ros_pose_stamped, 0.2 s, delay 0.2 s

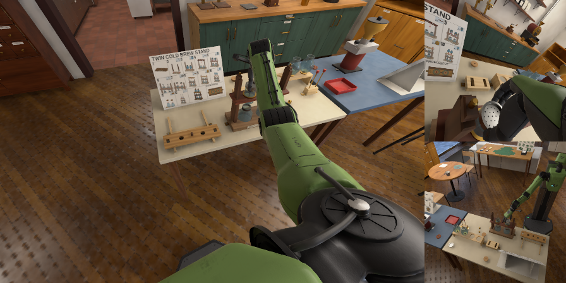R 674 -498 232, 0 0 -100, 69 -73 0, 51, tips 15 13 125, 24 79 125, 6 79 125, -10 43 56. Base. Head -25 52. Camera 118 -32 685, 56 -26 -79, -42 -91 0
pose: {position: {x: 0.6740, y: -0.4984, z: 0.2323}, orientation: {x: -0.929, y: -0.370, z: 0.000, w: 0.001}}
gripper: {position: 0.0510}
thumb: {thumb_x: 0.0147, thumb_y: 0.0132, thumb_z: 0.1246}
index: {index_x: 0.0236, index_y: 0.0789, index_z: 0.1253}
middle: {middle_x: 0.0059, middle_y: 0.0795, middle_z: 0.1250}
ring: {ring_x: -0.0099, ring_y: 0.0428, ring_z: 0.0558}
base: {forward: 0.0000, left: 0.0000, turn_left: 0.000}
head: {pan: -0.437, tilt: 0.909}

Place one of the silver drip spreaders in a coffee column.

pose: {position: {x: 0.6736, y: -0.4985, z: 0.2207}, orientation: {x: -0.931, y: -0.366, z: -0.002, w: 0.003}}
gripper: {position: 0.0361}
thumb: {thumb_x: 0.0156, thumb_y: 0.0269, thumb_z: 0.1224}
index: {index_x: 0.0229, index_y: 0.0719, index_z: 0.1245}
middle: {middle_x: 0.0060, middle_y: 0.0728, middle_z: 0.1233}
ring: {ring_x: -0.0099, ring_y: 0.0424, ring_z: 0.0562}
